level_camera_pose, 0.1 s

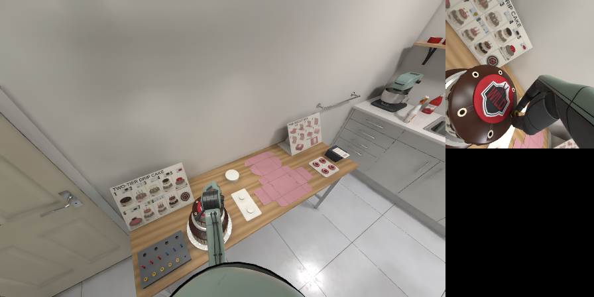R -29 780 457, 38 91 16, -47 4 88, 2, tips 19 40 149, 21 70 150, 8 53 83, -13 49 73. Base. Head 13 42. Camera 1816, 0 67 74, 100 0 0
R493695364538591516453504588002t500500500i500500500m500500500r500500500 B500500500 E500500

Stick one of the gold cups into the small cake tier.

R493695364538591516453504588000t500505499i500496499
